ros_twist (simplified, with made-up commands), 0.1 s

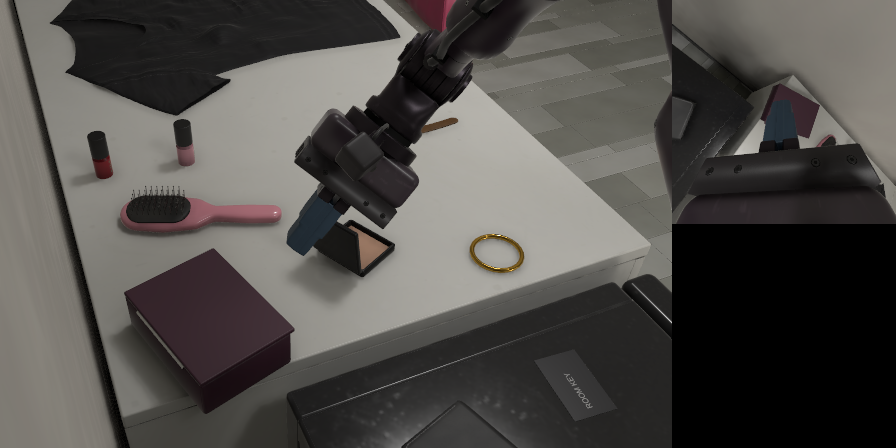R 359 142 234, -10 69 -71, 56 64 54, 0. Camera -86 320 668, 68 -32 -66, -40 -92 3

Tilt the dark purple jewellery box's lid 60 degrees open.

twist: {linear: {x: 0.051, y: -0.067, z: -0.096}, angular: {x: 0.26, y: 0.77, z: -1.36}}
gripper: {position: 0.000}
